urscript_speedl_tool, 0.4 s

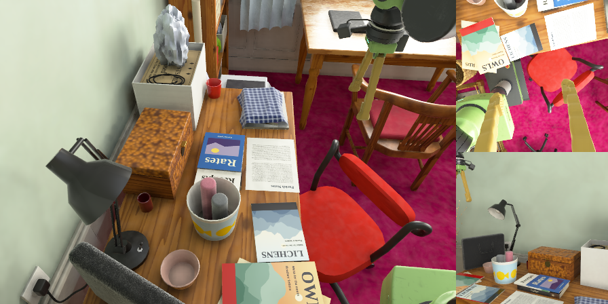R 309 459 613, 0 100 0, 10 0 100, 96. Camera 1006, 0 72 70, 100 0 0

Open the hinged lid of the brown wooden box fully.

speedl(in_tool([0.043, 0.021, 0.031, 0.00, 0.04, 0.00]), a=5)
rq_move(16)
